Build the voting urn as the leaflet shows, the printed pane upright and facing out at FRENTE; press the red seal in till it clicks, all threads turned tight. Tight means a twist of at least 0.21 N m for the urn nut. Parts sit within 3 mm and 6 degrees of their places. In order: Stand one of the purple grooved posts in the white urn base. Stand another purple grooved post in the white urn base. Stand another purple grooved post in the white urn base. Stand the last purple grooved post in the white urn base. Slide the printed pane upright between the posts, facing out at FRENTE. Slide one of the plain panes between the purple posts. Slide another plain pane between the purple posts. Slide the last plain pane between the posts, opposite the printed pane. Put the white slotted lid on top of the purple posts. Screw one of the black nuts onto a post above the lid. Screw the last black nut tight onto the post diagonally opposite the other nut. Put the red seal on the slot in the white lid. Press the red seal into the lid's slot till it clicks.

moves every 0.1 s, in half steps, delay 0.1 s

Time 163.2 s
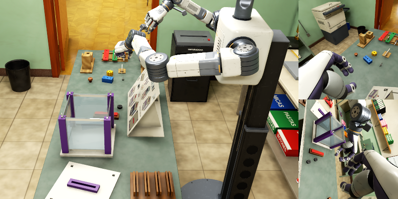C533 R509676703458590511445484418022t515528624i524565625m506566625r490541566l479539559e604675739 L477703677516591539587505451022t515472624i524435625m507435625r490460567l478461559e513660562

B500500415
B500500416
B500500417
B500500421
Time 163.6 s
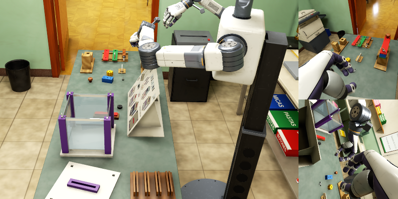C533 R536676726462590521426484434022t515528624i524565625m506566625r490541566l479539559e637675737 L499703709526591534573505431022t515472624i524435625m507435625r490460567l478461559e506660588

B500500426
B500500430
B500500434
B500500439
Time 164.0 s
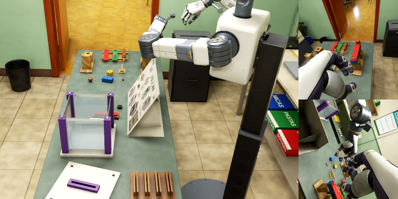C533 R565676740467590529414484452022t515528624i524565625m506566625r490541566l479539559e666675728 L524703731532591527556505417022t515472624i524435625m507435625r490460567l478461559e505660613

B500500445
B500500452
B500500460
B500500468
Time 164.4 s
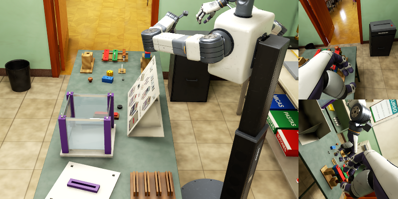C533 R587676746472590534407484466022t515528624i524565625m506566625r490541566l479539559e686675718 L545703743536591522542505410022t515472624i524435625m507435625r490460567l478461559e507660631

B500500475
B500500483
B500500492
hold
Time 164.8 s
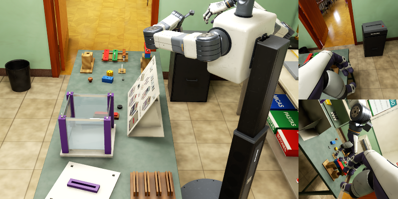C533 R596676747475590536405485472022t515528624i524565625m506566625r490541566l479539559e694675712 L554703747537591520536505407022t515472624i524435625m507435625r490460567l478461559e510660639

hold
L486496486507500503500t500508500i500491500m500491500
L470492470515502504500t500513500i500487500m500487500
L449488445524502508500
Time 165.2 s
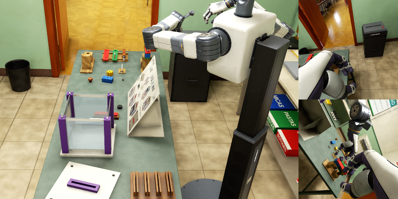C533 R596676747475590536405485472022t515528624i524565625m506566625r490541566l479539559e695674712 L553702747537591521536507407025t515473624i524433625m507433625r490460567l478461559e509660638

L434484426533504509500
L421482411538504513500
L416480407541504514500e428542367
L417480404542502516500e443546360
